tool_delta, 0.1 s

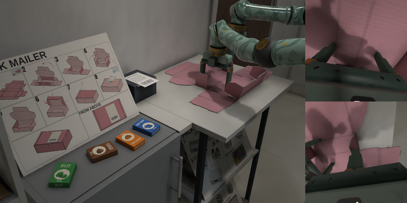R 345 475 1243, -12 99 -12, 67 17 72, 0. L 257 527 1123, 0 100 0, 74 0 -67, 110. Base. Camera 542, 0 49 87, 100 1 0

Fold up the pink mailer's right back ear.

R501479518515500499500 L499501509500500500501 B500500500
